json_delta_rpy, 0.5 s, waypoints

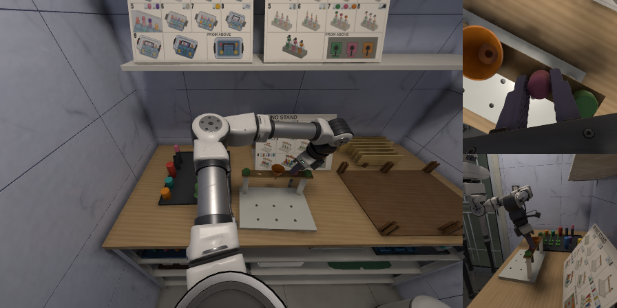R 700 -262 181, 26 20 -94, 61 -79 0, 24. Base. Camera 255 -1 640, 76 -1 -65, -1 -100 0

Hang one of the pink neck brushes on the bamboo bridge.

{"arm": {"position": {"x": 0.1, "y": 0.1, "z": -4.4}, "grip": 0.36}}
